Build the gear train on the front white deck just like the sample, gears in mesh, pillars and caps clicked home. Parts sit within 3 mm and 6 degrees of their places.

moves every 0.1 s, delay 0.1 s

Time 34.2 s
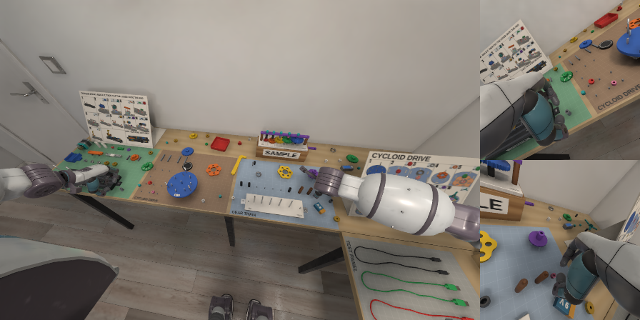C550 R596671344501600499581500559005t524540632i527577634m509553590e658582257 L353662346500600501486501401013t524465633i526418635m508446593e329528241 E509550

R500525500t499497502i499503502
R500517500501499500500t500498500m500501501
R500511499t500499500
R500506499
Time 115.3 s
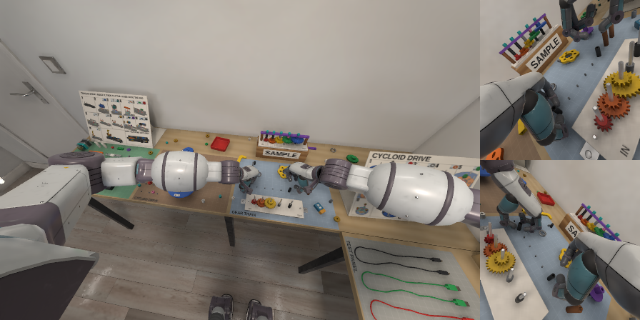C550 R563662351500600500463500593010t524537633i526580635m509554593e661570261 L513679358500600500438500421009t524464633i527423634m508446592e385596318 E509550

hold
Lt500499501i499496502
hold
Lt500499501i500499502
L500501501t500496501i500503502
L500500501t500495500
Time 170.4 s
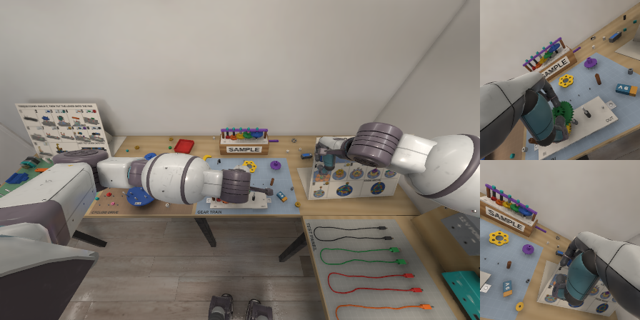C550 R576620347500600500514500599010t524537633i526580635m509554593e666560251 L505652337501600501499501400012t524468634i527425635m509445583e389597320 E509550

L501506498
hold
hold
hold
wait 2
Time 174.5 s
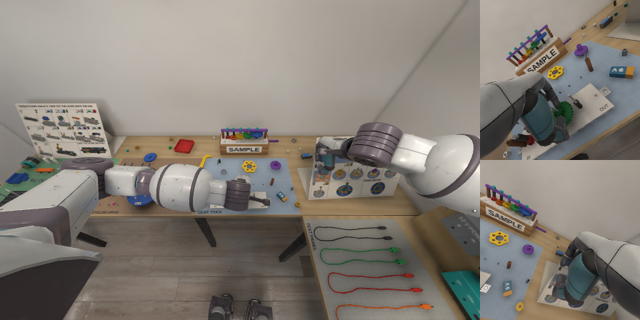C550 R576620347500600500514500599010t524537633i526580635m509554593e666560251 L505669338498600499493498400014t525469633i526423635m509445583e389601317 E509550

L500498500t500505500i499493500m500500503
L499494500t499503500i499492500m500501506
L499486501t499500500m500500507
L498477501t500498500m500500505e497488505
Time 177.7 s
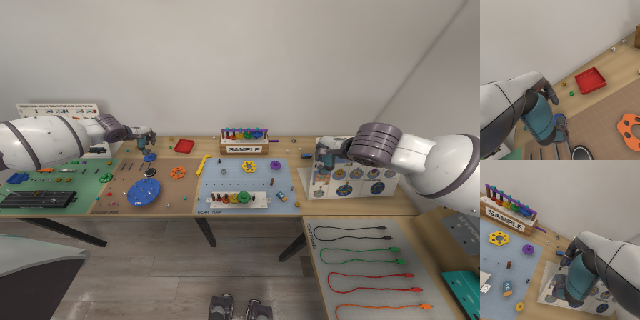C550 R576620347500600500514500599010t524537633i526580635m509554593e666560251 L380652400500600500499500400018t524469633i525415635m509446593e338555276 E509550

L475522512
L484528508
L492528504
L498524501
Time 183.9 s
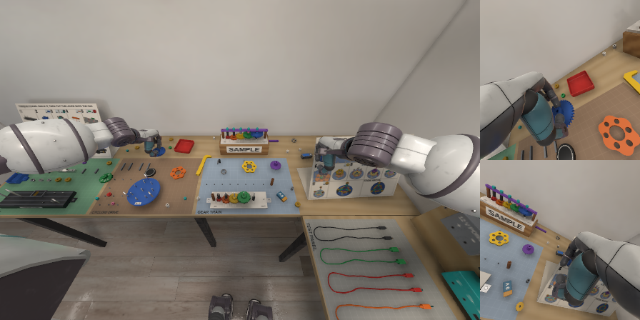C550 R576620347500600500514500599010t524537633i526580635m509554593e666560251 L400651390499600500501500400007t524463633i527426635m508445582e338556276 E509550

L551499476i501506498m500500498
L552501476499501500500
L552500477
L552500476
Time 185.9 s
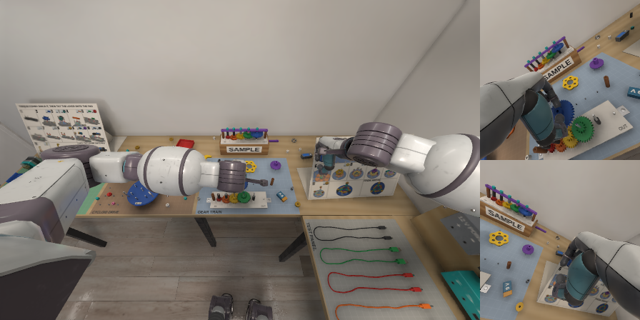C550 R576621347500600500514500599010t524537633i526580635m509554593e666560251 L505651342500600500499500400007t524464633i527427635m508445579e392595323 E509550

L529506486e532516509
L519507491e521511504
L509505496i500504498
L503504498t500498499i500502499
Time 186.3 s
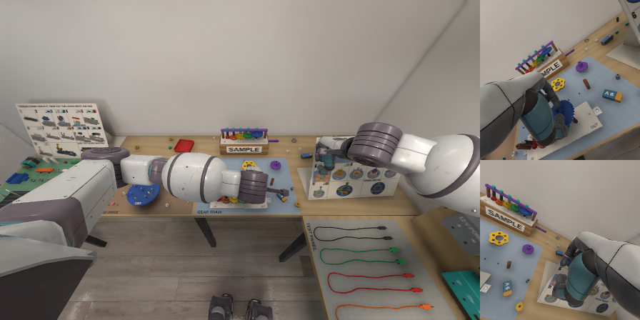C550 R576620347500600500514500599010t524537633i526580635m509554593e666560251 L516653337499600500499500400007t524464633i527427635m508445579e402600326 E509550

Lt500499499m500500502
L500501500m500500503
Lm500500503
Lm500500502
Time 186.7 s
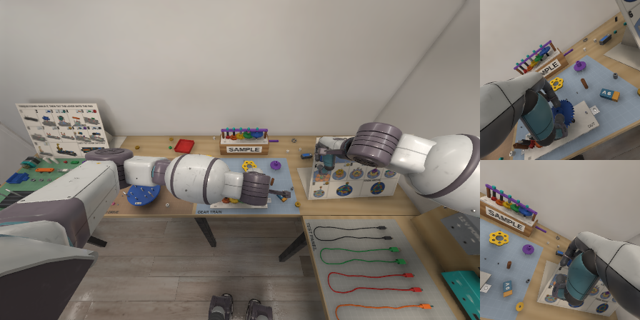C550 R576620347500600500514500599010t524537633i526580635m509554593e666560251 L517654337500600500499500400007t524464633i527426635m508445581e402600326 E509550

hold
hold
L500503501502500501500
L501506502504500502500
L501506501504500501500
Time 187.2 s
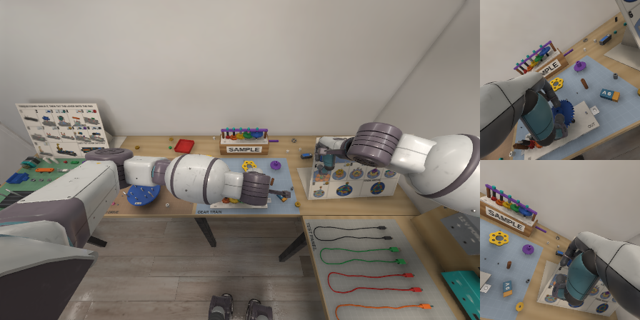C550 R577620347500600500514500599010t524537633i526580635m509554593e666560251 L517655337499600501499501400007t524464633i527426635m508445583e403601326 E509550

L501503501
L500503500
L499505500
L499506500
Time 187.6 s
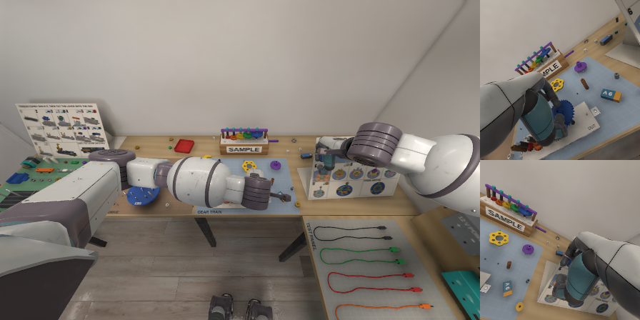C550 R576620347500600500514500599010t524537633i526580635m509554593e666560251 L517657337498600504499504400007t524464633i527426635m508445583e403602325 E509550

L500506500
hold
hold
hold
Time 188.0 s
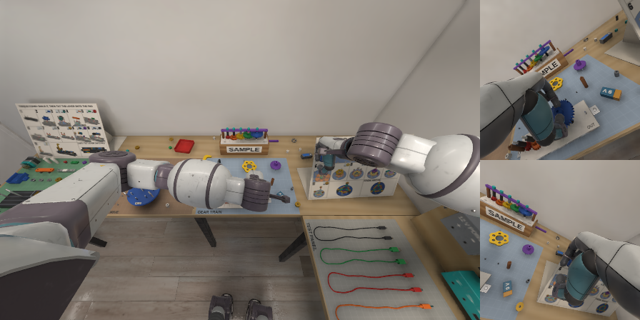C550 R576621347500600500514500599010t524537633i526580635m509554593e666560251 L517659337498600504499504400007t524464633i527426635m508445583e403602325 E509550

L500505500500499500500
L500510500
L500514499e501503499
L500513500500501500500
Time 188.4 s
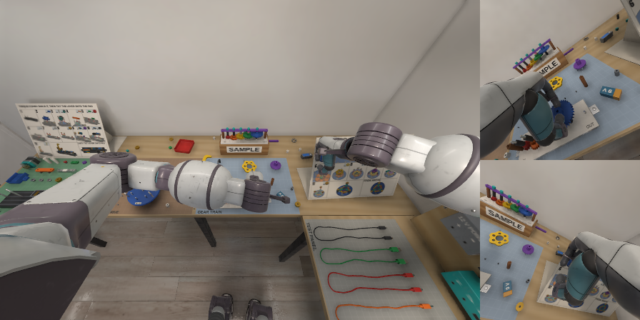C550 R576621347500600500514500599010t524537633i526580635m509554593e666560251 L517661337498600504500504400007t524464633i527426635m508445583e403604324 E509550

L500511500500503500500m500501501
L500508500500504500500t500499500
L500506500
L500505500500501500500
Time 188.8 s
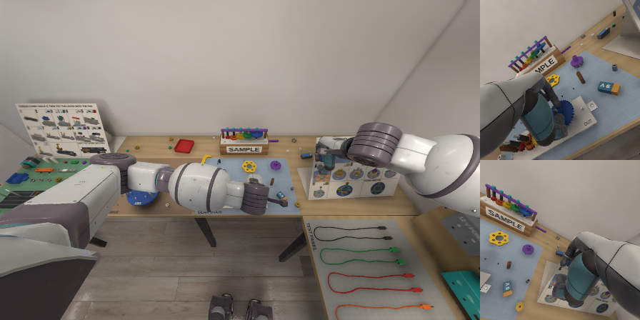C550 R576620347500600500514500599010t524537633i526580635m509554593e666560251 L517665337498600504496504400007t524464633i527426635m508446583e402604323 E509550

hold
hold
hold
R499502500 Lt500499500i500502499
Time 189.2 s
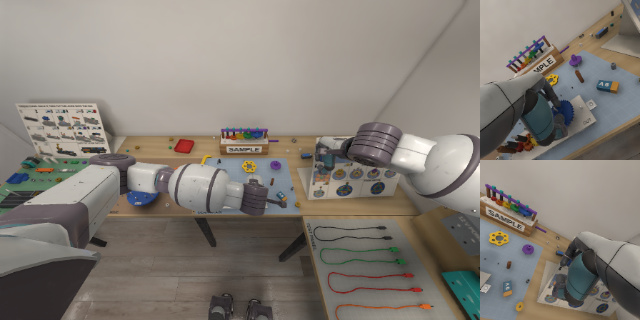C550 R576620347500600500514500599010t524537633i526580635m509554593e666560251 L517666337498600504496504400007t524464633i527426635m508446584e402604323 E509550

R498505501500499500500 Lt499500500i500501500
R496513503500498500500 Lt500501500i500499500
R494522504500497500500
R490535506500496500500 Lt501502500i500499500
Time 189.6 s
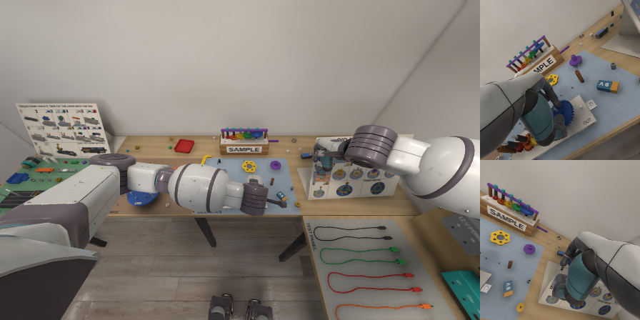C550 R575625348500600500512500599010t524537633i526580635m509554593e665563252 L517666337498600504496504400008t523464633i527425635m508446584e402604323 E509550

R487543508500494500500 L500500500i500498500
R486549508500494500500e491520512 L500498500t500505500i499494500
R487550508500494500500e491520512 L500494500t500506501i499490500m500500505
R489548507501495500500e491520509 L500484500t500503500i499493500m500500507
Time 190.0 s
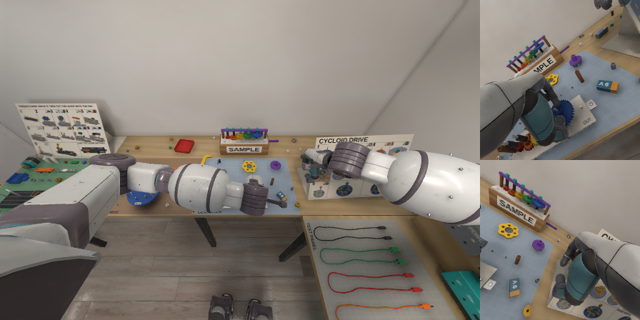C550 R570644351500600499504501600010t524537633i526580635m509554593e662571257 L517665338498600504496504400016t524469633i526419635m508446585e402603323 E509550

R491546504501496500500e492521506 L499475500t500499500m500500507
R495535503501497501500 L496464501t500497500i500501500m500500504
R498528501 L490463501i500501500m500500502e491482507
R500517500 L479466504m500500501e479479502
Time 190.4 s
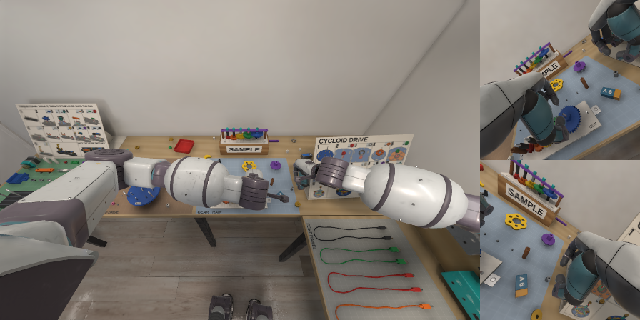C550 R567660353500600499500501600010t524537633i526580635m509554593e659578259 L515653338498600504496504400016t524468634i526416635m508446592e400598326 E509550

R499508500 L467474507m500500501e466477495
L454486509e452477484
L446494510499499500500e444476475
L442499511e440474468
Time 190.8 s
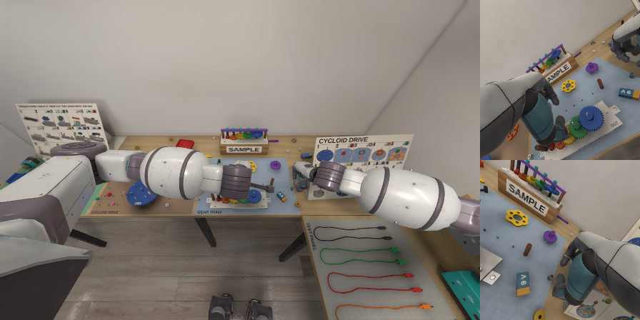C550 R567662353499600500500500600010t524537633i526580635m509554593e658579259 L498646341498600504496504400015t524467634i526416635m508446593e382589320 E509550

L442500511e441472464
L441501511e444471460
L441499511e447470457
L441499512499499499500e451468455
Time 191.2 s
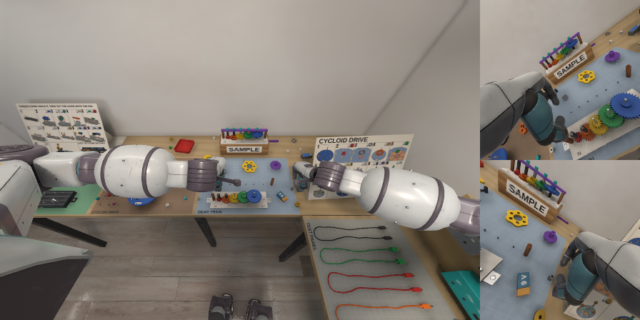C550 R567662353499600500500500600010t524537633i526580635m509554593e658579259 L474646345498600504497503400015t524467634i526416635m508446593e359577304 E509550

L441500512e456468454
L441500512e461468453
L441500510e465468452
L441499508
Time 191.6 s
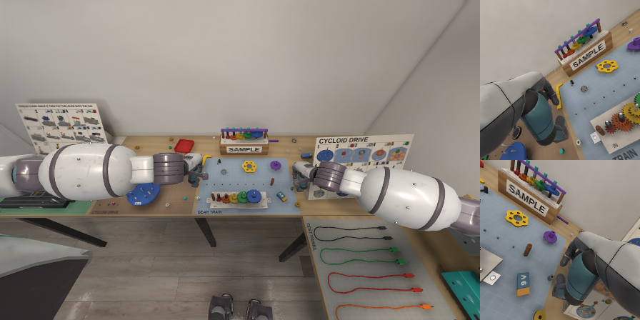C550 R567662353499600500500500600010t524537633i526580635m509554593e659579259 L450645350499600503498503400016t524467634i526416635m508446593e343564285 E509550

L441499505499499500500
L441500500
L441501496
L441500491
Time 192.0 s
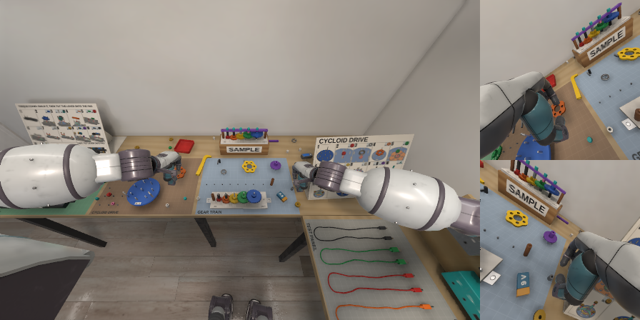C550 R567662353499600500500500600010t524537633i526580635m509554593e659579259 L426645350499600502498502400016t524467634i526416635m508446593e333552265 E509550

L441499488
L441500486500499499500
L442500486
L442500487499499500500e496474457
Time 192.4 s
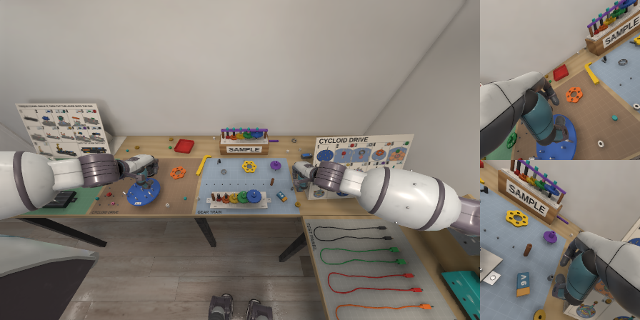C550 R567661353499600500500500600010t524537633i526580635m509554593e659579259 L402645345500600502499502400016t524467634i526416635m508446593e329538245 E509550

L442500487
L442500487
L441501485
L442500486499499499500
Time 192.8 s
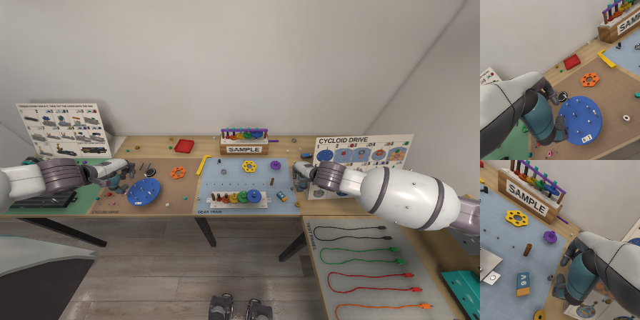C550 R567662353499600500500500600010t524537633i526580635m509554593e659579259 L379646339499600501499501400016t524467634i526416635m508446593e329528230 E509550

L444502487
L451508489
L459515491
L471523493
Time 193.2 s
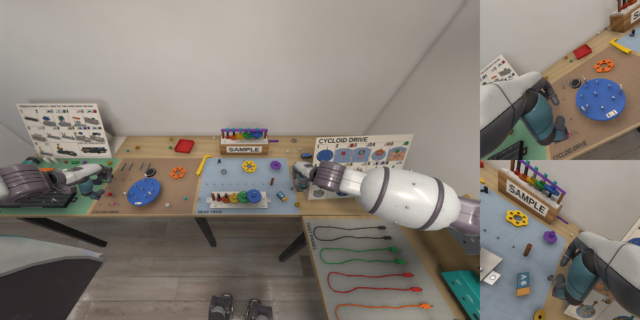C550 R567662353499600500500500600010t524537633i526580635m509554593e658579259 L358649335500600501500501400016t524467634i526416635m508446593e330521225 E509550

L482529496
L492529499
L497525500
L500517500
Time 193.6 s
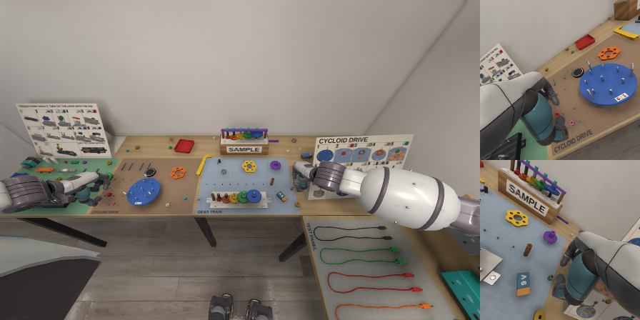C550 R567662353500600500500500600010t524537633i526580635m509554593e659579259 L353660333500600500500500400016t524467634i526416635m508446593e329527227 E509550

L500509500
hold
hold
hold
hold
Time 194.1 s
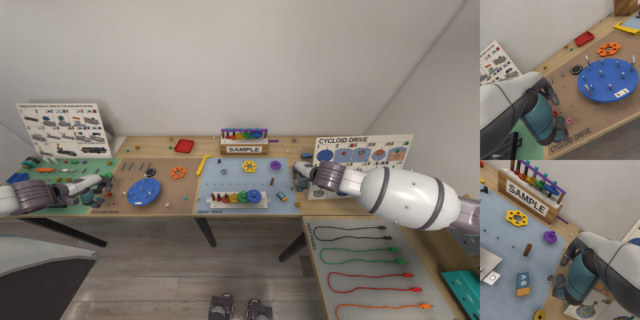C550 R567662353500600500500500600010t524537633i526580635m509554593e658579259 L353662333500600500500500400016t524467634i526416635m508446593e329529228 E509550

R500503500
R500507501
R500516501500500499500
R500524502
R500530502
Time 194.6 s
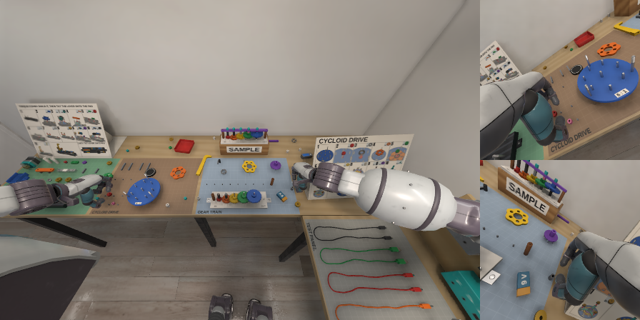C550 R567666353500600500500500600010t524537633i526580635m509554593e657582260 L353662333500600500500500400016t524467634i526416635m508446593e329529228 E509550

R501530502e494512503
R500525500
R500517500
R500509499
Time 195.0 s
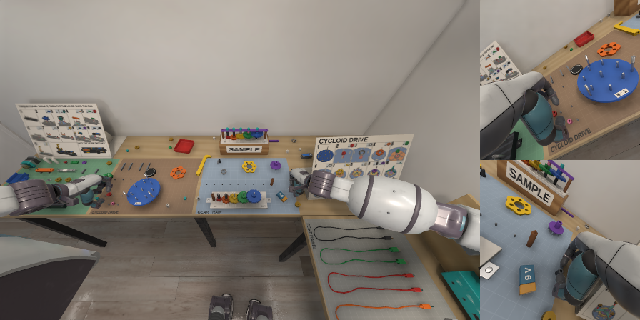C550 R567677354500600500500500600010t524537633i526580635m509554593e655586261 L353662333500600500500500400016t524467634i526416635m508446593e329529228 E509550

R500505500
Ri500501501
hold
Ri499501502
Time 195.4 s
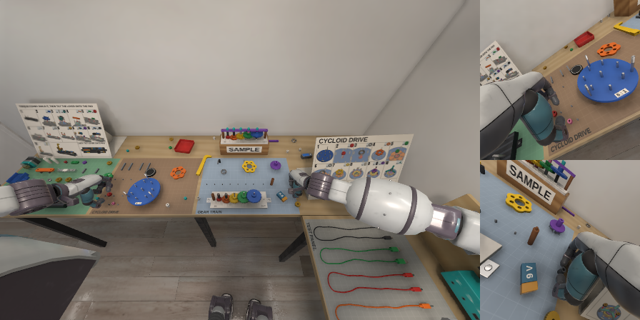C550 R567678354500600500500500600009t524537633i526579634m509554593e655586261 L353662333500600500500500400016t524467634i526416635m508446593e329529228 E509550

hold
Rt501501501i500500502
R500502500t500504501i500497502
R500500500
Rt500504500i500496501
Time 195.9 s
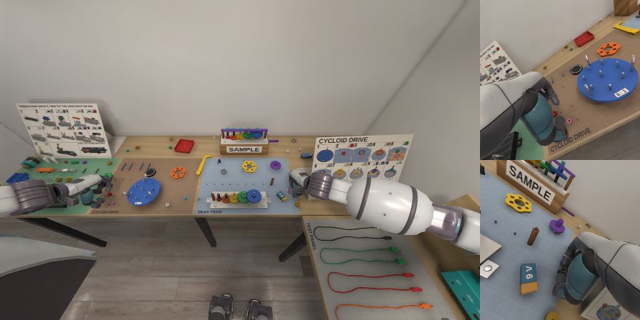C550 R567678354500600500500500600005t524540634i526577635m509554593e655586261 L353662333500600500500500400016t524467634i526416635m508446593e329529228 E509550

Rt500503499i500495500
Rt500503499
Rt500503500i500496501
Rt500499500i500499500
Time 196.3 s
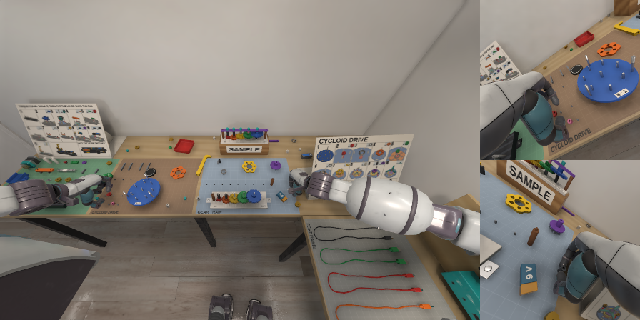C550 R567678354500600500500500600001t524542633i527573635m509554593e655586261 L353662333500600500500500400016t524467634i526416635m508446593e329529228 E509550

Rt500501499i500498499m500500497
Rt501502498m500499496
Rt501504498i501497499
Rm500500496
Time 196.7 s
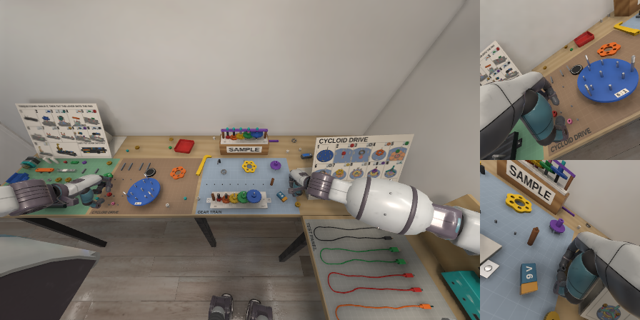C550 R567678354500600500500500600000t524542632i527572635m509553589e655586261 L353662333500600500500500400016t524467634i526416635m508446593e329529228 E509550

R500499500m500500496
R500495500t500501500i500499500m500500496
R500488500m500501497
R500474500
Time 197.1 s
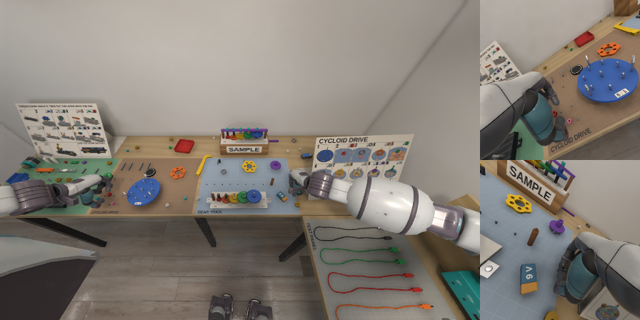C550 R567676354500600500500500600000t524542633i527572635m509554585e655585260 L353662333500600500500500400016t524467634i526416635m508446593e329529228 E509550

R500462500m500501500e507481500
R500461500e507480501
R500469500
R500484500t500502499i500497499
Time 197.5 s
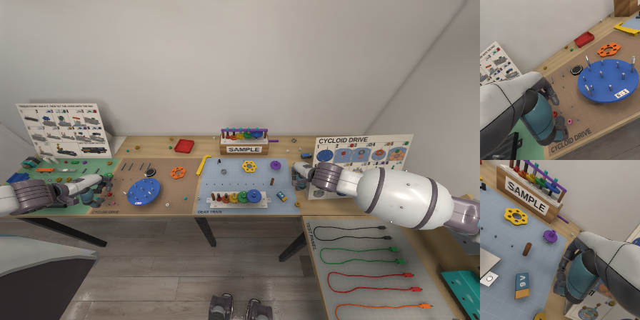C550 R567662354500600500500500600001t524542633i527572635m509555584e658579260 L353662333500600500500500400016t524467634i526416635m508446593e329529228 E509550

Ri500498499
hold
Rm500500501
Rt501502500
R499498500i501497499
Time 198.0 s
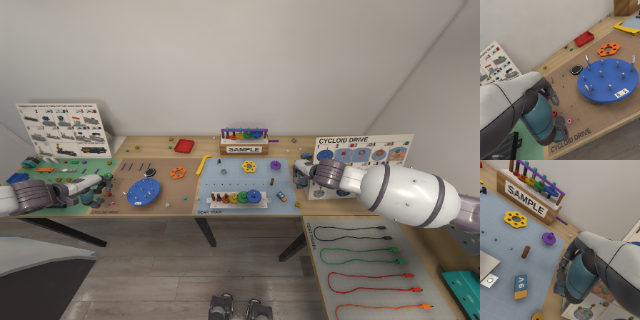C550 R567660354500600500500500600000t524542633i527572635m509555585e658578260 L353662333500600500500500400016t524467634i526416635m508446593e329529228 E509550

R498496500m500500499
R494491499t500503499m500500498
R488487497
R476486495501500500500
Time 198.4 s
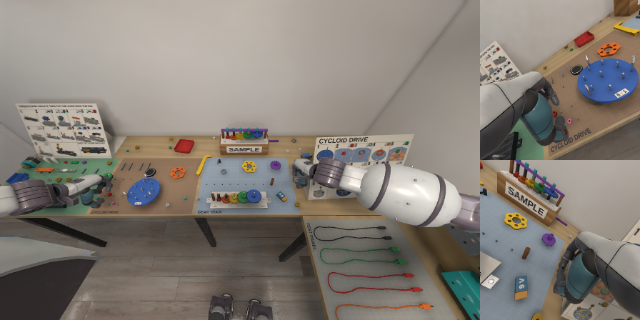C550 R566657354500600500500500600000t524542633i528571635m509555584e658578261 L353662333500600500500500400016t524467634i526416635m508446593e329529228 E509550

R465488492t501503499
R454493489501500500500i500497499e482515527
R447496489m500500499e476519532 Le500503497
R443499488501500500500t501504498e470523535
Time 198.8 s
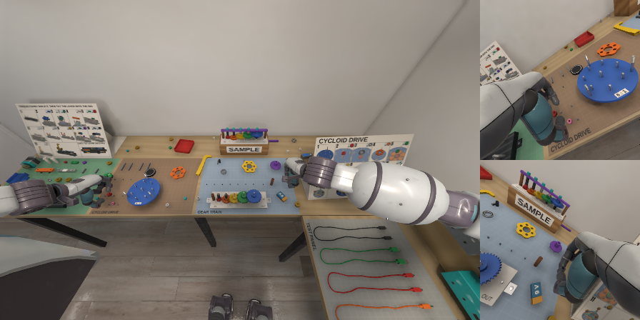C550 R550653350500600502500498600000t524542633i527571635m509555583e651583271 L353662333500600500500500400016t524467634i526416635m508446593e329529227 E509550

R443500488502500500500i500496498m500501497e466525534
R443501487t501505498e463526534 L500501499
R443500488501500500500t501505498i501495497m500501497e459526534
R443500488502500500500t501506498i501494497e456526534
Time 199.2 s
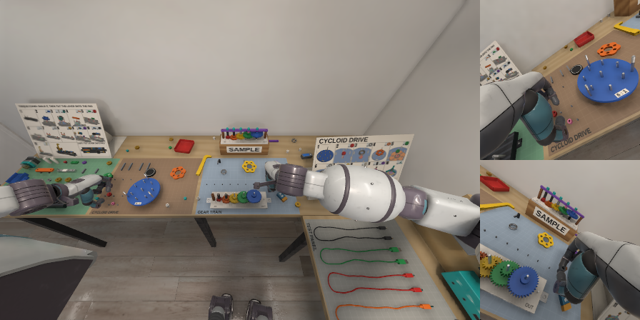C550 R527653345500600504500496600000t524543633i527571635m509556580e637594284 L353662333500600500500500400016t524467634i526416635m508446593e329529227 E509550

R443501487e454525531
R447503488501500500500e454524527
R453502491e458519522
R465505492501500500500e467516515
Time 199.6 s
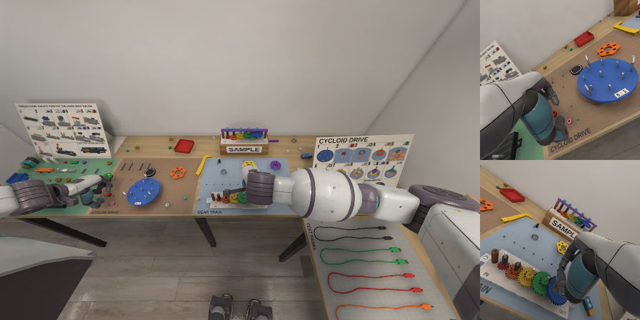C550 R505653341500600505500495600000t524543633i527571635m509556579e619603295 L353662333500600500500500400016t524467634i526416635m508446593e329529227 E509550

R476505494t501504499i501496499e477511510
R488505497t501503499i501497499
R495503499t501502499m500500501
Ri500497499m500499502
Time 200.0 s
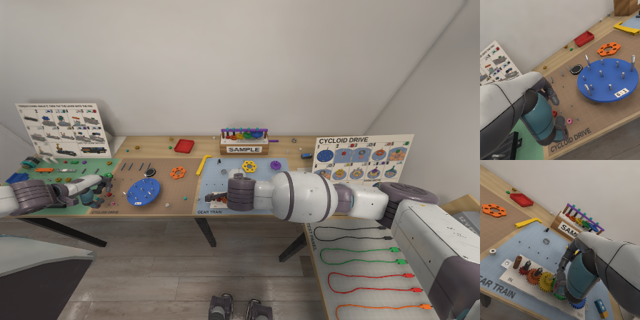C550 R496655338500600506500494600000t524543633i527571635m509556579e612606298 L353662333500600500500500400016t524467634i526416635m508446593e329529227 E509550

Rm500499503
hold
hold
R501505499
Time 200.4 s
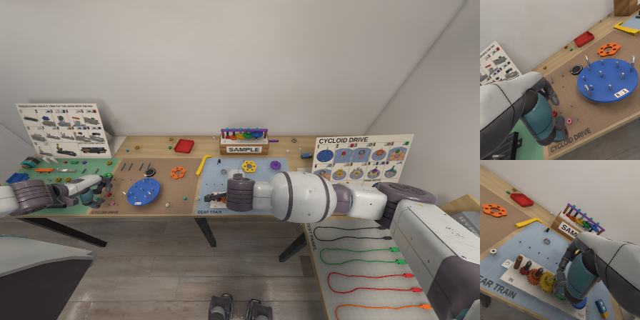C550 R496655338500600506500494600000t525542633i527571636m509555582e612606298 L353662333500600500500500400016t524467634i526416635m508446593e329529227 E509550

R501509498501500500500
R501510498
R500508499
R500507500
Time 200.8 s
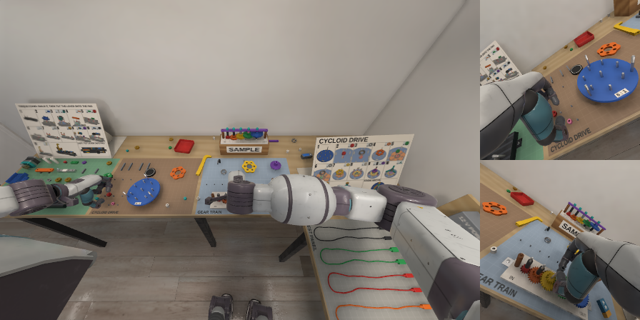C550 R496658338500600507500493600000t525542633i527571636m509555582e612608296 L353662333500600500500500400016t524467634i526416635m508446593e329529227 E509550

R500507500
hold
hold
hold
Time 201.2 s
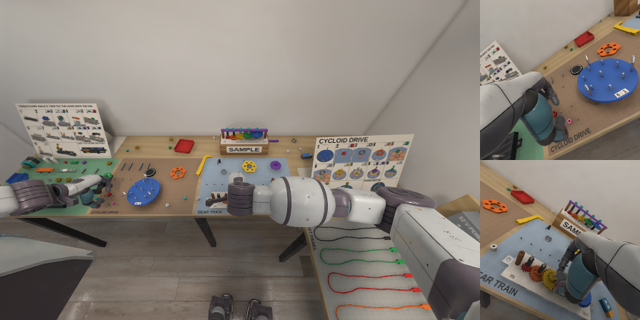C550 R496660338500600507500493600000t525542633i527571636m509555582e612609296 L353662333500600500500500400016t524467634i526416635m508446593e329529227 E509550

R500505500
R500511500
R500517500e500504496
R500517500e500503497
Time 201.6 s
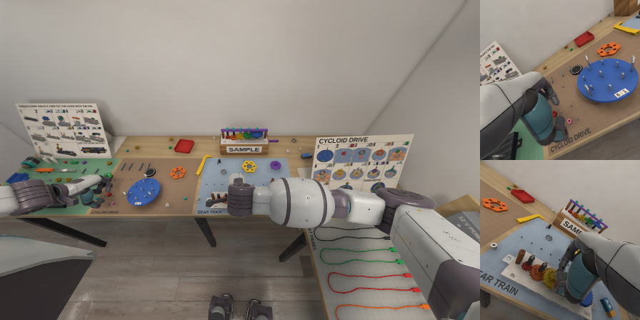C550 R496663338500600507500493600000t525542633i527571636m509555582e612610295 L353662333500600500500500400016t524467634i526416635m508446593e329529227 E509550

R500513500
R500509499
R500504500
Ri501497498m500500501
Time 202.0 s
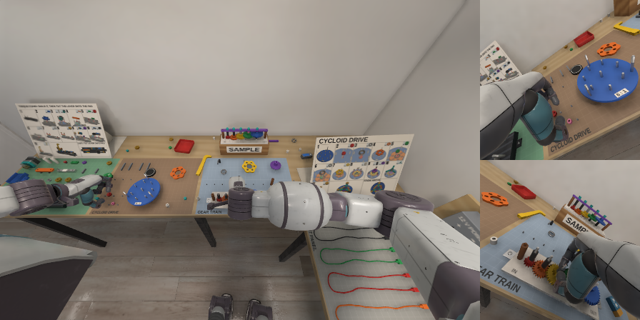C550 R496668338500600507500493600000t525542633i527571635m509555582e612611294 L353662333500600500500500400016t524467634i526416635m508446593e329530227 E509550

Rt500504499i501496498m500500499
hold
Rt501505499i501495498m500501497 Lt500499499i500502500
Ri501494497 L500502500i500501500
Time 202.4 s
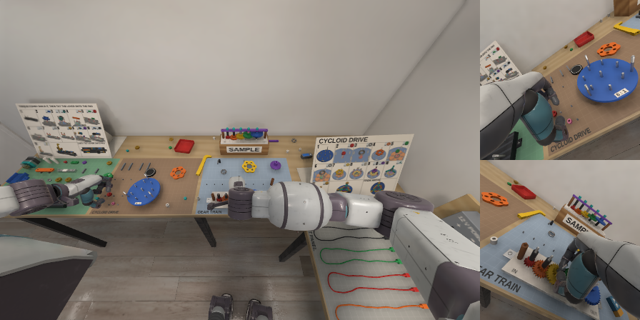C550 R496668338499600507500493600000t524543633i527571635m509555581e612611294 L353662333500600500500500400015t524467634i526416635m508446593e329530227 E509550

Rt501506499 L500506500t500498499i500502499m500500499
Rm500500499 L499516499t500499500i500501500m500499500
L499525498i500500501
L498530498t500499500i500502500
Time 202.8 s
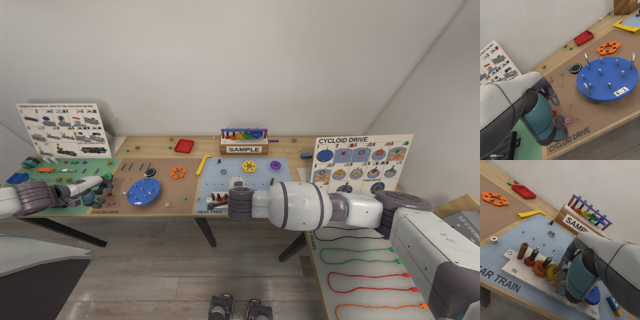C550 R496668338499600507500493600000t524543633i527571635m509556579e612611294 L353666333500600500500500400013t524466633i526418635m508446592e328533229 E509550

L499530499i500501500m500500501
L499524499t500501500
L500517500t500498499i500502499m500500499
L500510500t500500501i500501500m500501500
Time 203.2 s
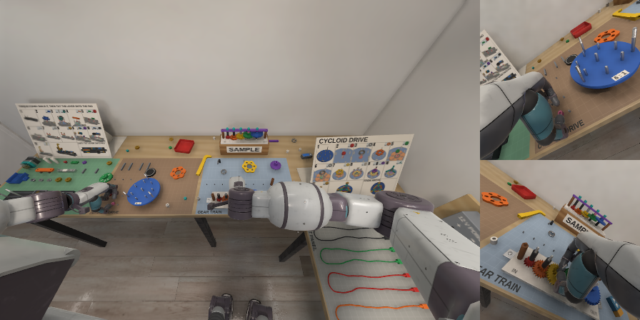C550 R496668338499600507500493600000t524543633i527571635m509556579e612611294 L353677332500600500500500400012t524465633i526419635m508445593e328540233 E509550

L500505500t501500500m500501500
Lt500498500i500502500m500500499
Lt501496498i501504499m500501496
Lt500495499
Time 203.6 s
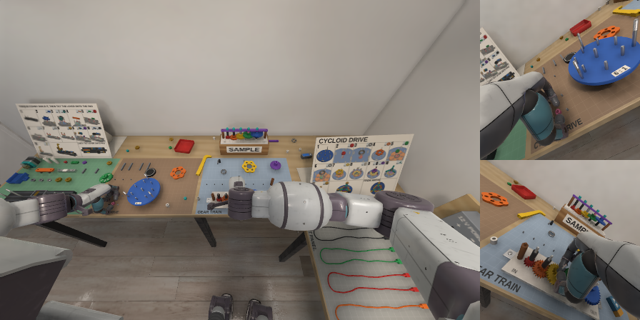C550 R496668338499600507500493600000t524543633i527571635m509556579e612611294 L353679333500600501500501400009t524464633i526421634m508446592e328540233 E509550

Lm500500496
Lm500500496
L500500500i500501501m500500496
L499499501t500499500i500502501m500500496
